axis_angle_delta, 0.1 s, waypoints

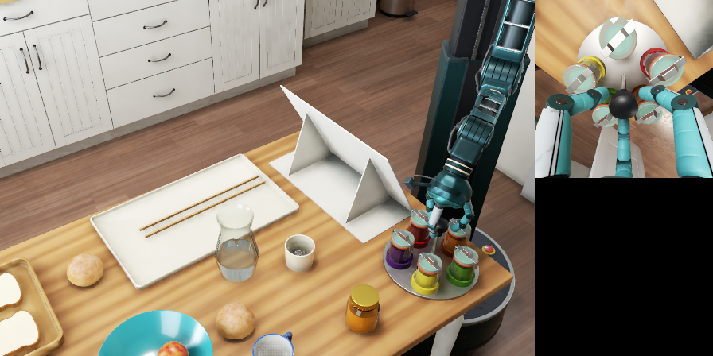R 457 -184 139, 0 0 -100, -81 59 0, 48, tips 0 -32 152, 28 16 153, -28 16 152. Base. Camera 1504 -528 1155, -76 -5 -65, -7 100 0

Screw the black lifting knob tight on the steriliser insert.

position: 0.0 0.0 0.0; rotation: -0.21 0.51 -0.83 0.5; gripper: 3.2; thumb: 0.0 0.7 0.0; index: -0.6 -0.3 0.0; middle: 0.5 -0.3 0.0
base: 0.0 0.0 0.0
